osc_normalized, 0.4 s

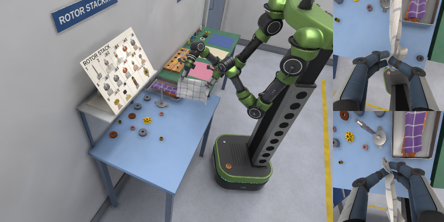R 613 -71 226, 28 8 -96, -30 -94 -16, 0, tips 0 -5 142, 12 7 144, -12 6 144. L 441 -9 226, 43 2 -90, -27 -95 -15, 0, tips 0 6 141, 12 -6 144, -12 -7 144. Base. Camera 686 1213 1153, 2 -71 -70, -100 -5 2

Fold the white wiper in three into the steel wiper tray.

[-0.001, -0.030, -0.002, 0.011, -0.001, 0.000, 1.00, 0.000, 0.000, 0.000, 0.000, 0.000, 0.000, 0.000, 0.000, 0.000, -0.001, -0.030, 0.000, 0.011, -0.001, 0.000, 1.00, 0.000, 0.000, 0.000, 0.000, 0.000, 0.000, 0.000, 0.000, 0.000, -0.025, -0.448, 0.105]
